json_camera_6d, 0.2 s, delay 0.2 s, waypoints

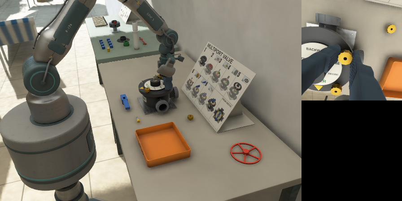R 84 -68 1268, 5 85 53, 15 51 -84, 24. Base. Camera 749, -5 -85 -53
{"arm": {"position": [0.084, -0.068, 1.268], "rotation": [0.987, -0.126, 0.103, 0.153, 0.513, -0.844], "gripper": 0.024}, "base": [0.000, 0.000, 0.000]}

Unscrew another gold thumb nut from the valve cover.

{"arm": {"position": [0.084, -0.072, 1.247], "rotation": [0.997, -0.010, -0.082, -0.065, 0.527, -0.848], "gripper": 0.000}, "base": [0.000, 0.000, -0.001]}
